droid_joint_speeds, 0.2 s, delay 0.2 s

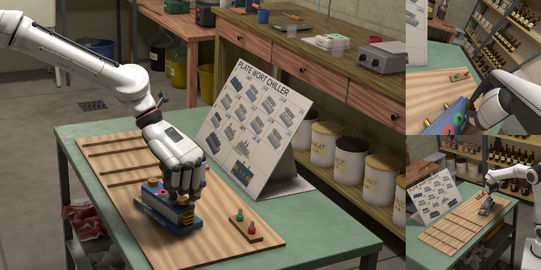R joints 36 14 104 -51 46 55, 515 -424 98, -1 1 -100, 22 -98 -1, 14, tips 21 42 177, 22 90 178, 9 63 99, -14 58 89, -31 58 80. Torso joints 459. Base. Camera -363 -1322 806, 66 63 -40, 70 -72 3

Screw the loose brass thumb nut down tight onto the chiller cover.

[0.00, 0.00, 0.00, 0.00, 0.00, 0.00, 0.96, -0.051, 0.038, 0.002, 0.056, -0.038, 0.001, 0.000, 0.000, 0.000, 0.000, 0.000, 0.000, 0.000, 0.000, 0.000, 0.000, 0.000, 0.000, 0.00]
